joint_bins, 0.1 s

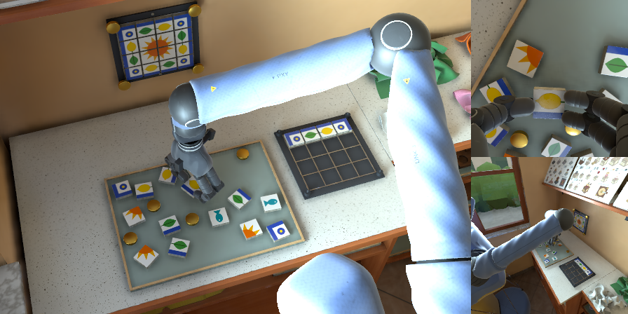R joints 115 13 -116 102 -65 19 -33, 726 54 47, 0 0 -100, -85 -52 -1, 36, tips 0 -31 159, 15 28 160, -15 28 160. Torso joints 552. Base. Camera -117 233 1358, 55 -19 -81, -31 -95 1

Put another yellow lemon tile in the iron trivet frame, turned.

129 136 127 132 127 126 130 35 128 128 128 128 128 127 128 127 127 129 128 128 128
